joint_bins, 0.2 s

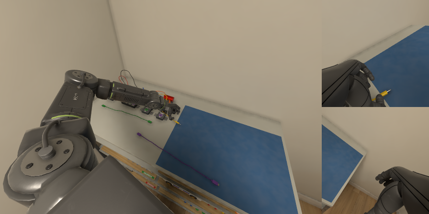R joints 118 113 -93 133 85 -79 20, 343 -419 310, 1 0 -100, 100 1 1, 81, tips 13 -10 103, 18 89 104, 3 90 105, -11 90 102, -24 88 86. L joints 80 64 -111 99 65 -18 55, 532 247 72, -2 -41 -91, -100 7 -1, 21, tips 14 -16 91, 14 -62 92, 6 -37 62, -9 -34 55, -18 -33 50. Torso joints 800. Base. Head 37 46. Camera 117 48 622, 56 42 -72, 60 -80 0

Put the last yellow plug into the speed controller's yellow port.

128 128 128 128 128 128 128 255 128 128 128 128 128 128 128 128 128 128 128 128 128 128 128 114 123 134 120 115 134 137 64 128 128 128 128 128 128 128 128 128 128 128 128 128 128 128 128 128 128 128 128 128
